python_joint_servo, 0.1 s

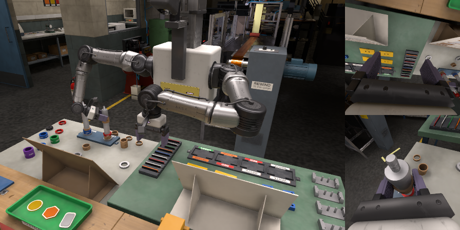R joints 28 98 -95 98 135 -80 18, 59 -519 185, -56 71 -43, 79 62 0, 45. L joints 87 25 -83 111 89 -96 86, 446 44 388, 0 0 -100, 0 -100 0, 94. Torso joints 466. Base. Camera 1111 426 865, -82 -37 -44, -42 91 2
right.servo_j([0.489, 1.706, -1.659, 1.703, 2.363, -1.390, 0.315])
right.gripper.move(0.045)
left.servo_j([1.513, 0.438, -1.454, 1.941, 1.555, -1.674, 1.500])
left.gripper.move(0.094)
torso.move(0.466)
base.move(0.000, 0.000, 0.000)

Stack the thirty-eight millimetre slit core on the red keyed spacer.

right.servo_j([0.456, 1.590, -1.689, 1.587, 2.378, -1.339, 0.266])
right.gripper.move(0.034)
